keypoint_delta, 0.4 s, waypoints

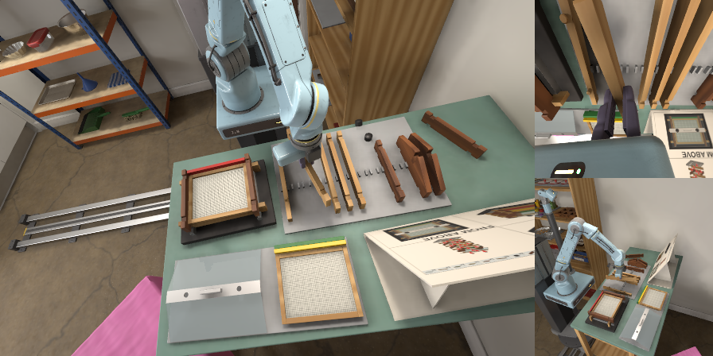R 3 539 348, 1 100 -1, 94 -1 35, 11. Base. Camera 650, -16 86 49, 98 19 0

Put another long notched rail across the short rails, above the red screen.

R428464470517499497486500505 B500500500
